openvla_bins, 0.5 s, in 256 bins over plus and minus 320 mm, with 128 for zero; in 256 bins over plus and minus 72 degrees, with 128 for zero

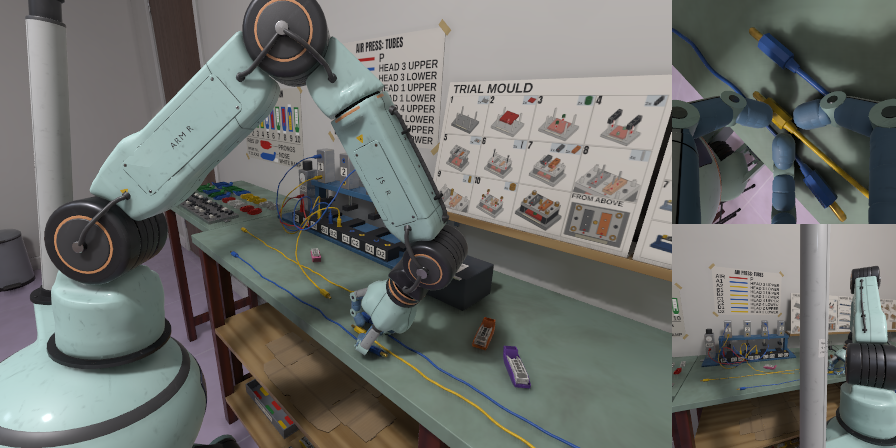R 54 204 706, -35 63 69, 53 74 -41, 19, tips 0 -18 133, 15 8 131, -15 9 132. Base. Camera 438, -2 -94 -34

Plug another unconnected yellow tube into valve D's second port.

128 128 128 128 128 128 14 128 129 128 126 127 128 131 126 128 128 128 128
